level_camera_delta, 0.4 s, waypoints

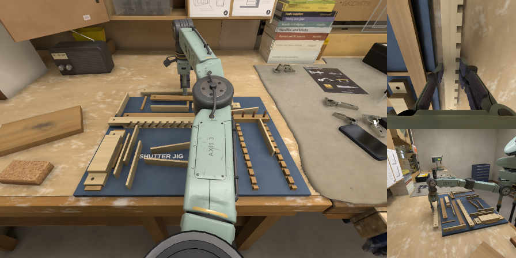R -39 401 684, 0 100 2, 0 -2 100, 32. Base. Head 0 44. Camera 432, 0 69 72, 100 0 0

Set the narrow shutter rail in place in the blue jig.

R500501500500500500515 B500500500 E500500
